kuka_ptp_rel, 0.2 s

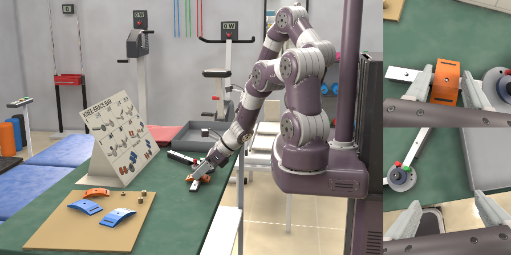R joints 45 -19 54 116 60 20 80, 319 -355 133, 43 -1 -90, 0 -100 0, 94. L joints -56 9 85 54 97 -36 131, 413 -101 33, 69 2 -72, 3 -100 0, 53. Torso joints 691. Base. Camera 89 1379 614, 22 -94 -26, -98 -22 -2

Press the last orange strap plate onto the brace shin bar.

L: PTP_REL {A1 -0.12, A2 -1.21, A3 -0.67, A4 1.33, A5 0.85, A6 -0.13, A7 -0.92}
